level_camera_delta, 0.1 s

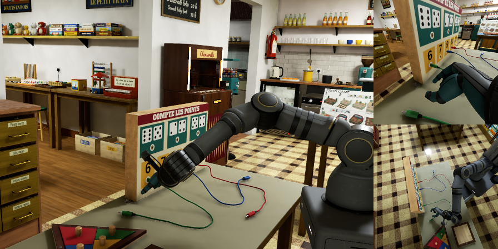R -99 383 942, -66 70 26, 38 1 93, 14, tips 13 21 104, 13 59 105, 6 36 62. Base. Camera 457, 1 19 98, 100 -4 0

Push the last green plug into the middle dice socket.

R485526467500482500501t501500500i500500500m500500500 B500500500
